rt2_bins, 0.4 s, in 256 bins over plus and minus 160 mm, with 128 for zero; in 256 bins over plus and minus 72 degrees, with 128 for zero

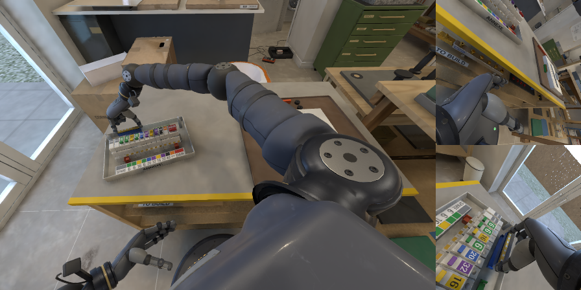R 682 -88 70, 0 1 -100, 38 92 1, 55, tips 15 0 125, 15 94 127, 7 45 63, -10 43 57, -22 42 51. L 236 9 23, -60 -78 -18, -76 49 42, 96, tips 15 12 123, 21 -106 124, 4 -106 125, -13 -107 122, -28 -104 102. Base. Head -43 53. Camera 105 -51 545, 44 -41 -80, -68 -73 0

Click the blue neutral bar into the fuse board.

0 127 128 116 128 123 129 149 128 128 128 128 128 128 128 128 128 128 128 128 128 128 128 128 128 128 128 128 128 0 128 128 128 128 128 128 128 128 128 128 128 128 128 128 128 128 128 128 128 128
